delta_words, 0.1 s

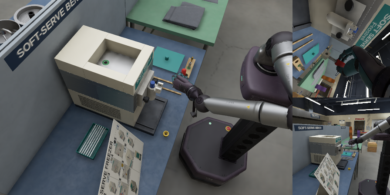R 221 863 696, 27 32 91, -96 9 25, 17, tips 15 30 124, 23 62 125, 6 62 125, -10 42 56, -22 41 51. Base. Camera 1188, 3 83 55, 100 -4 0

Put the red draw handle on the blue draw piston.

R left 37 up 30 near 57 tipaway 14 tipright 1 close 15t503525490i498486495m500489495r500500500l500500500 B500500500
